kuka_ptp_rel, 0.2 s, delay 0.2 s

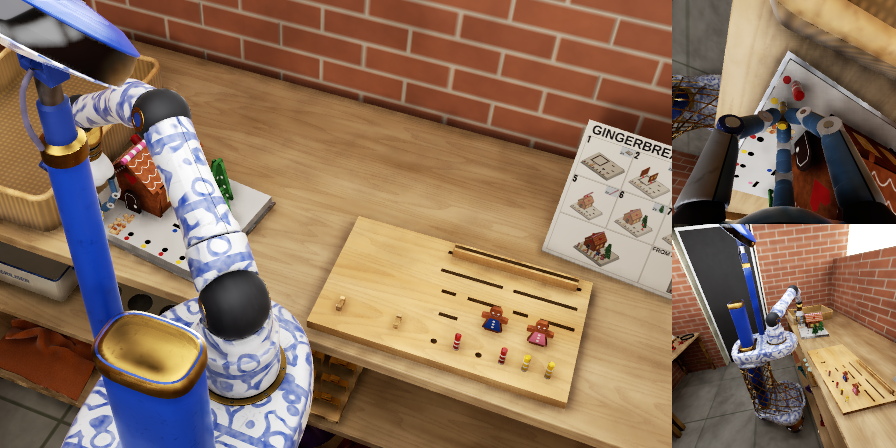R joints -46 59 21 70 -22 55 77, 367 496 870, -1 1 -100, 99 -10 -1, 7, tips 0 -13 146, 9 4 147, -9 5 146. Torso joints 575. Base. Camera -697 -444 2216, 65 24 -72, 38 -92 3

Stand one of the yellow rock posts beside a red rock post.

PTP_REL {A1 -0.08, A2 0.42, A3 -0.19, A4 0.21, A5 -0.09, A6 -0.64, A7 0.09}
GRIP(0.0)
